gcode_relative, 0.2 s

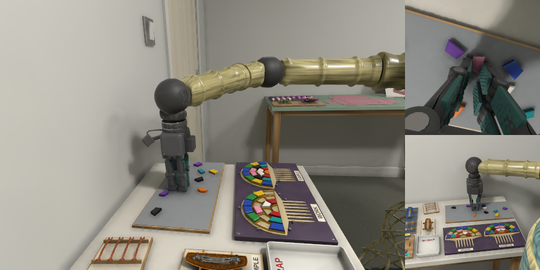R 855 166 28, 0 0 -100, -4 -100 0, 14. Camera 689 742 338, 16 -94 -29, -99 -15 -4

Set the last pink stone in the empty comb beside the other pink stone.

G91 G1 X-0.8 Y0.2 Z9.5 A0.0 B0.0 C0.5 S10.9
